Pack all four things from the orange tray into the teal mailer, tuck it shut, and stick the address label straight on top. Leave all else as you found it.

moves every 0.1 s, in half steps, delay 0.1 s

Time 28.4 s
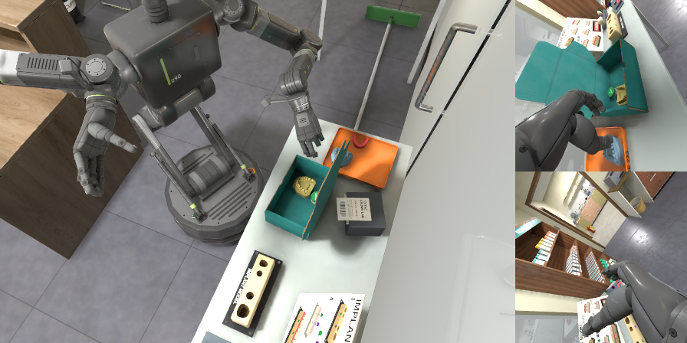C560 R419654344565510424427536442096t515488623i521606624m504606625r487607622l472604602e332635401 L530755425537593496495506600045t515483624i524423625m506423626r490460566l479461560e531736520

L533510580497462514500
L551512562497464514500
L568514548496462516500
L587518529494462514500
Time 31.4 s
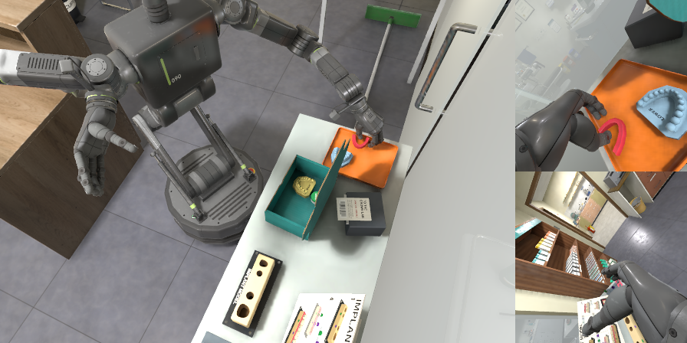C560 R419654344565510424427536442096t515488623i521606624m504606625r487607622l472604602e332635401 L582778442508600502425504566029t515476624i524432625m506432625r490460566l479461560e528738528

L500512500t500499500i500501500m500501500r499500500l501500500
Lt500497500r499500500l501500500
L500502500t501492498i500504499m500504499r500500498l500500499
Lt500499500i500499500m500499500r501500500l499500500
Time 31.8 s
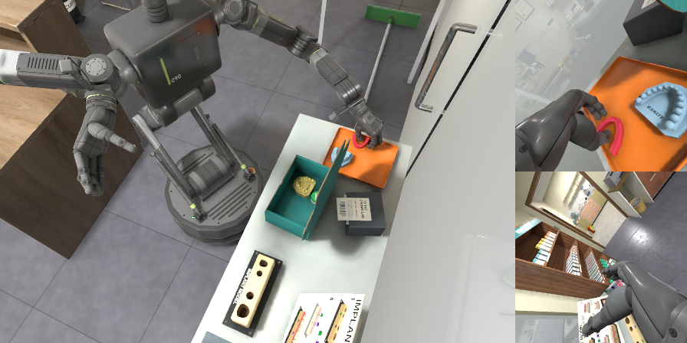C560 R419654344565510424427536442096t515488623i521606624m504606625r487607622l472604602e332635401 L582779442508600502425504566026t515474624i524433625m506433625r490460566l479461559e527739528

Li500499500
Lt500499501i500503501m500504501r500500501l500500501
Li500504500m500504500
Lt500497501i500505500m500505500
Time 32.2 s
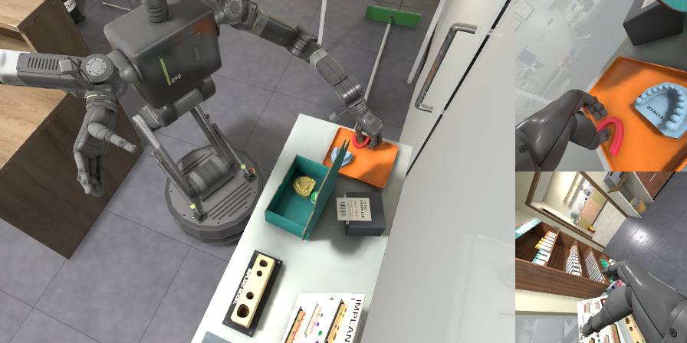C560 R419654344565510424427536442096t515488623i521606624m504606625r487607622l472604602e332635401 L582779442508600502425504566021t515471624i524435626m506436625r490460566l478461559e527739528

Lt500496500i500506500m500505500
Lt500496500
Lt500495500i500506500m500505500
Lt500495500i500506500m500505500
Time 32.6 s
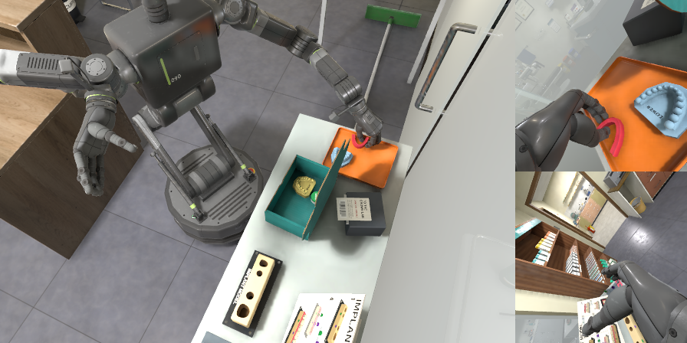C560 R419654344565510424427536442096t515488623i521606624m504606625r487607622l472604602e332635401 L582779442508600502425504566011t515468625i524442626m506442625r490460566l478461560e527739528

Lt500494500m500505500
Lt500497499i499502499m500501499
Lt501492497i499504498m500502498r500500499l501500499
Lt501488495i499505497m500504497r500500497l501500497
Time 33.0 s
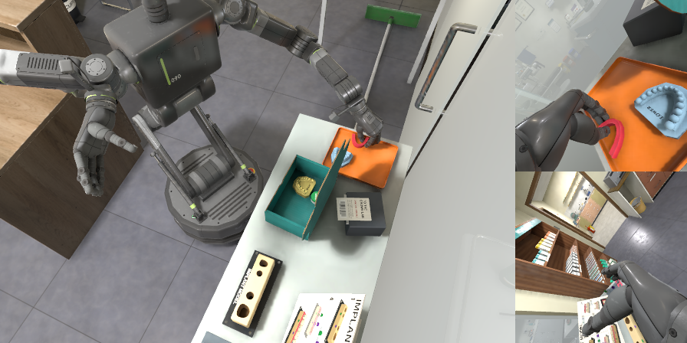C560 R419654344565510424427536442096t515488623i521606624m504606625r487607622l472604602e332635401 L582779442508600502425504566009t515467625i524444626m506444626r490460566l478461560e527739528

Lt501486496i499506498m500505498
L500484500r500500497l501500497e506490503
L499454499t502488497m499505498r500500497l501499497e514480503
L483430492500502497500m499506497
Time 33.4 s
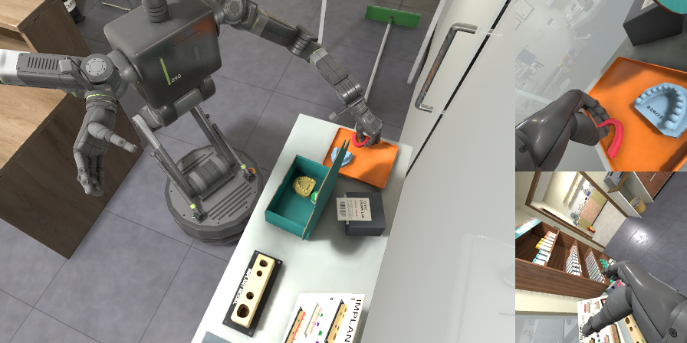C560 R419654344565510424427536442096t515488623i521606624m504606625r487607622l472604602e332635401 L582778442508600502425504566007t515465624i524444626m507443626r490460562l479461556e528739528

L450428482500506497500i498507497r500500497l500500498
L421442472501512496500l500500498
L406456467501514496500r500499497l500500498
L399466463501516496500
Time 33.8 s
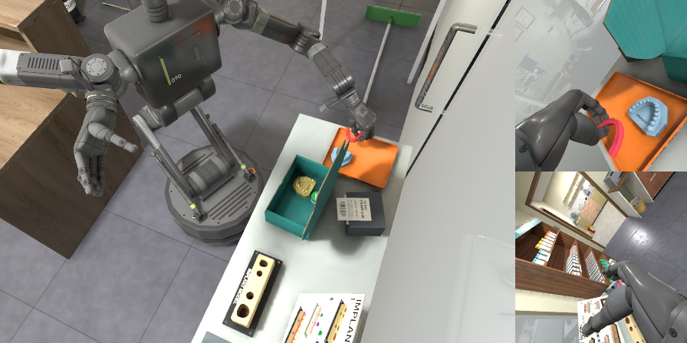C560 R419654344565510424427536442096t515488623i521606624m504606625r487607622l472604602e332635401 L572765438510599502429506570007t515466625i524444625m506444625r490460559l479460553e529736529

L398470461500516497500
L399470460500516497500r499499499l500499499
L402472454500516497500
L408476446501518499500
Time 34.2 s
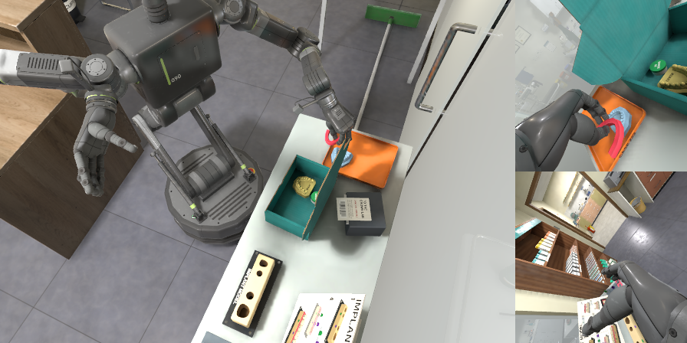C560 R419654344565510424427536442096t515488623i521606624m504606625r487607622l472604602e332635401 L552759431513599501437508577007t515466625i524444625m506444625r490459557l479460552e528738525

L413480434501520499500r500499499l500499499
L420484424501520501500
L430488417500518503500
L438492409501518504500
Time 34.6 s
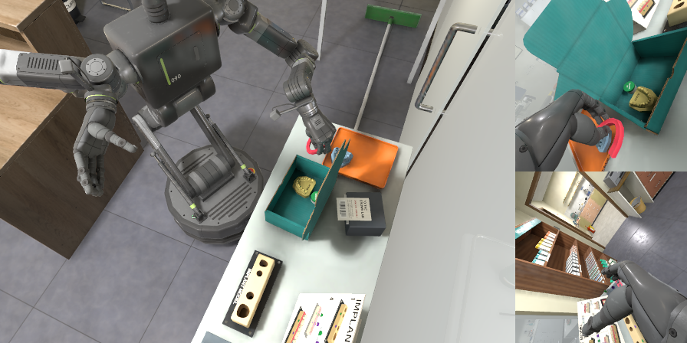C560 R419654344565510424427536442096t515488623i521606624m504606625r487607622l472604602e332635401 L535756418514599500447508584007t515466625i524444625m506444625r490458556l478458551e527742512

L447496406501520504500e488494410
L451498401500520506500e485490412
L454500401500520506500
L457500404500518506500
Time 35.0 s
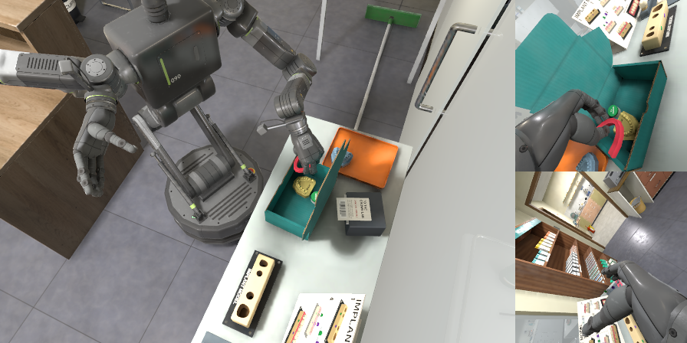C560 R419654343565510424427536442096t515488623i521606624m504606625r487607622l472604602e332635401 L522755397510599499460505591007t515466625i524444625m506444625r490458556l478458551e523741490

L461498414499516504500
L473498439497512503500
L487498470
L500498494499502501500
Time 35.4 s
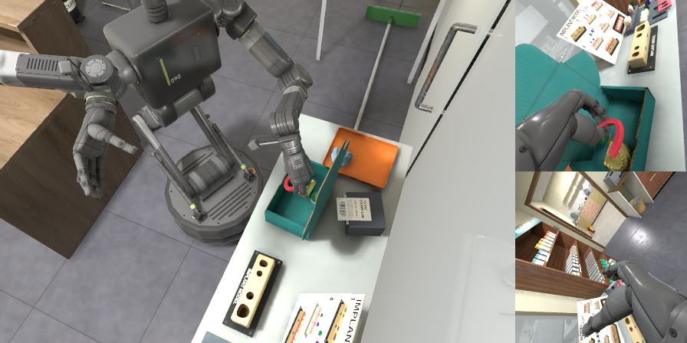C560 R419654343565510424427536442096t515488623i521606624m504606625r487607622l472604602e332635401 L516755383508600498468504595007t515466625i524444625m506444625r490458556l478458551e519739479

hold
L501500504
hold
hold
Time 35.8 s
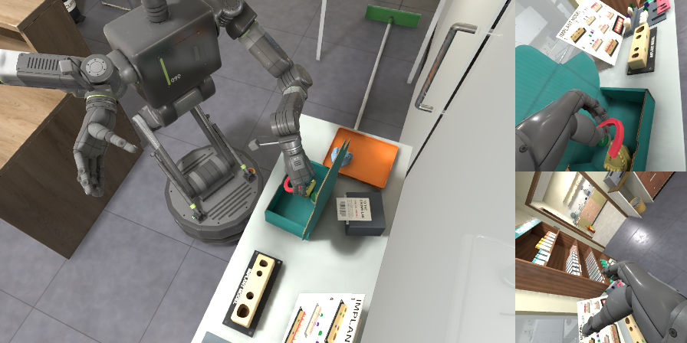C560 R419654343565510424427536442096t515488623i521606624m504606625r487607622l472604602e332635401 L516755384508600498468504595007t515466625i524444625m506444625r490458556l478458551e519739479

hold
L500498503
hold
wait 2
L501526501
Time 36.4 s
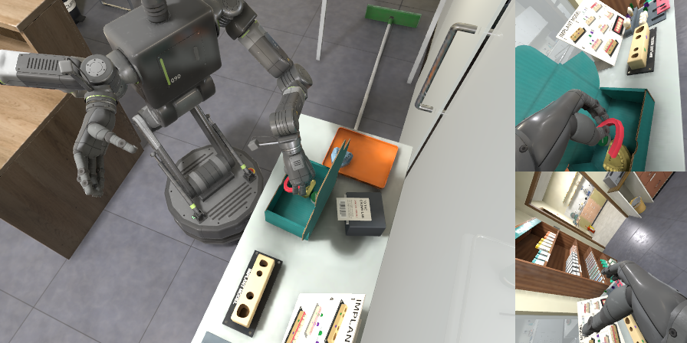C560 R419654343565510424427536442096t515488623i521606624m504606625r487607622l472604602e332635401 L516755384508600498468504595007t515466625i524444625m506444625r490458556l478458551e519739479

L501554499
L501580499
L501582499
L500578500
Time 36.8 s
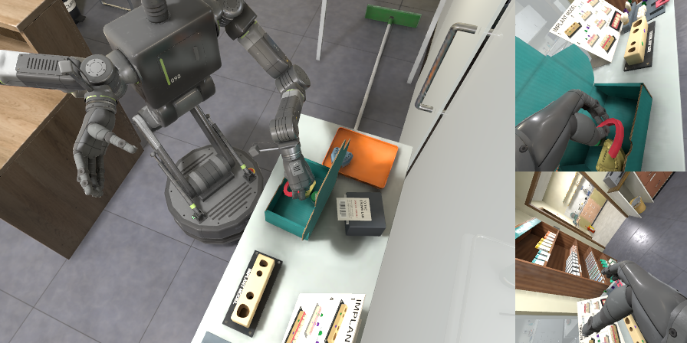C560 R419654343565510424427536442096t515488623i521606624m504606625r487607622l472604602e332635401 L516764383508600498468504595007t515466625i524444625m506444625r490458556l478458551e517742481

L500566503
L500548503
L501530501
L501514501
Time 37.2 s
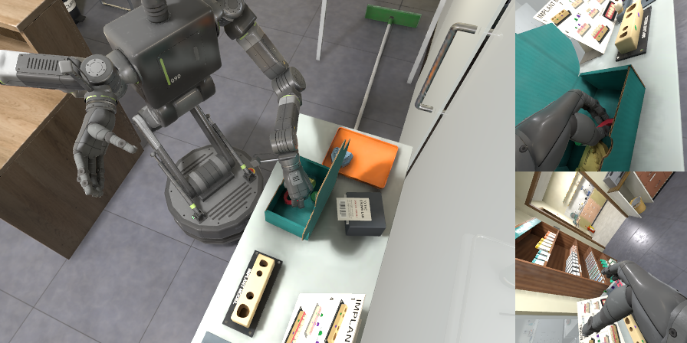C560 R419654343565510424427536442096t515488623i521606624m504606625r487607622l472604602e332635401 L516778383508600498468504595007t515466625i524444625m506444625r490458556l478458551e514747484

L501504501
hold
hold
Lt501494498i500503499m500503499
L501500501t500501500i500501500m500501500
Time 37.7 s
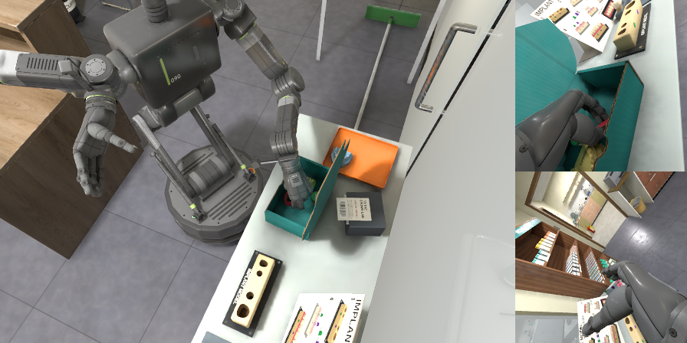C560 R419654343565510424427536442096t515488623i521606624m504606625r487607622l472604602e332635401 L516779383508600498468504595007t515466624i524444625m506444625r490458556l478458551e513747484

L501498501i500499500m500499500
Lt500502500i499498500m500498500
L501496501t500502500i500498500m500497500
L501488501t500503500i500497500m500497500
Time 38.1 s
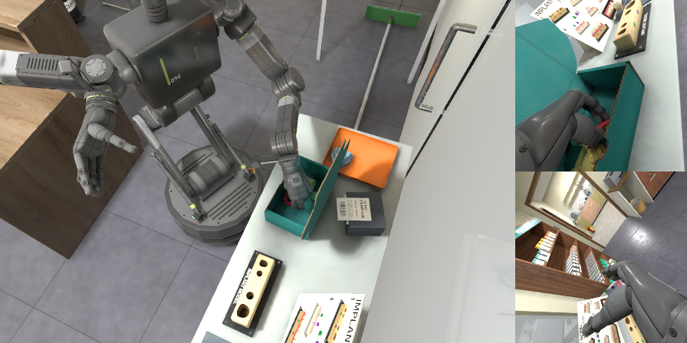C560 R419654343565510424427536442096t515488623i521606624m504606625r487607622l472604602e332635401 L516779383508600498468504595011t515468624i524442626m506442625r490458556l478458551e513747484

L501458501t500504500i500494500m500495500r500500503l500501503e515484493
L501426501t500502500r500501504
L503398506500498500500r500503505l501502506
L507392515500494500500r500501505
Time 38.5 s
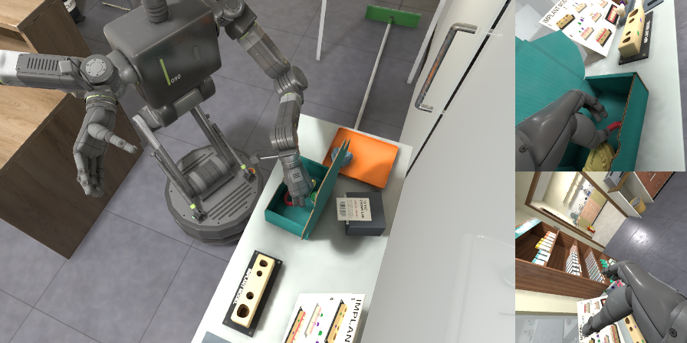C560 R419654343565510424427536442096t515488623i521606624m504606625r487607622l472604602e332635401 L516767383508600498467504594020t514471625i524436626m506437625r490459560l478460555e517743482

L522416549497486503500t501499500r500500504l500500503
L535450585494476503500r500499503l500500502
L545480609493468504500r500500502l500500502
L546490613493466504500r500500502
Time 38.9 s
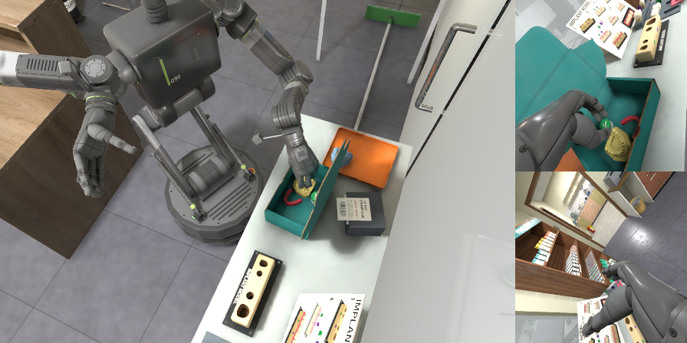C560 R419654343565510424427536442096t515488623i521606624m504606625r487607622l472604602e332635401 L522755397507600495454507589019t515470624i524436626m506436625r490460565l478461559e521743491

L552496613494464506500
L556498608494464506500
L569500601494462509500e512498593
L581500591494460509500
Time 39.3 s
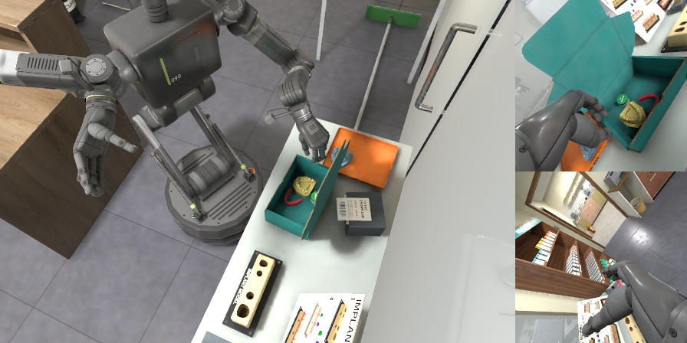C560 R419654343565510424427536442096t515488623i521606624m504606625r487607622l472604602e332635401 L531754415505600492437509577019t515470624i524436626m506436625r490460566l478461559e523745505

L597500570496462510500
L606504549496464510500
L606504529499468510500
L595504518499472507500
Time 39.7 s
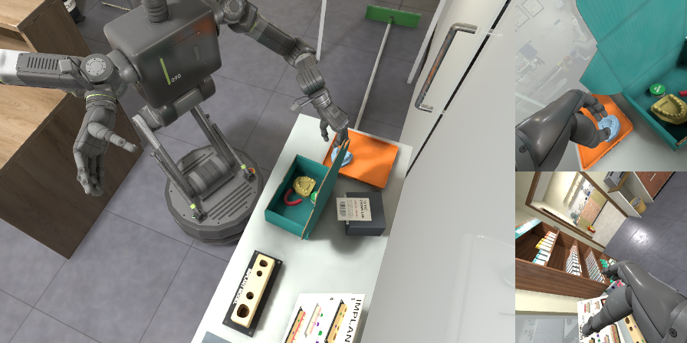C560 R419654344565510424427536442096t515488623i521606624m504606625r487607622l472604602e332635401 L552755428499599490417505556019t515470624i524436626m506436625r490460566l478461559e526743518

L559500508499482504500
hold
hold
hold
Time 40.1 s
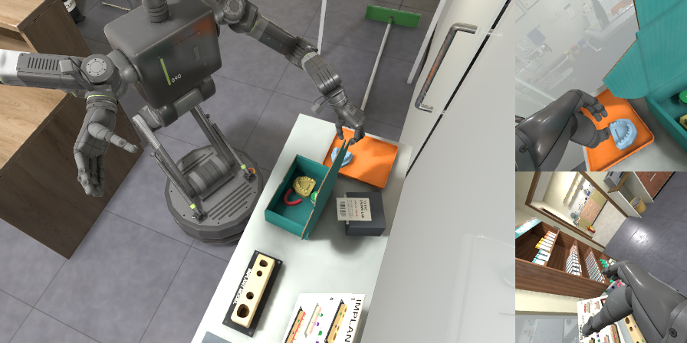C560 R419654344565510424427536442096t515488623i521606624m504606625r487607622l472604602e332635401 L560755429498599489413504549019t515470624i524436626m506436625r490460566l478461559e527742517

hold
hold
L500500497
hold
hold
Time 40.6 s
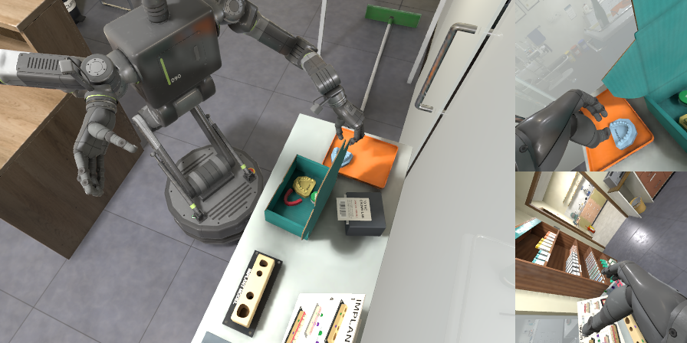C560 R419654344565510424427536442096t515488623i521606624m504606625r487607622l472604602e332635401 L560755429498599489413504549019t515470624i524436626m506436625r490460566l478461559e527742517

hold
L500510500t500502500i500498500m500498500
L500522500t500508500i500492500m500492500
L500534500t500513500i500487500m500487500
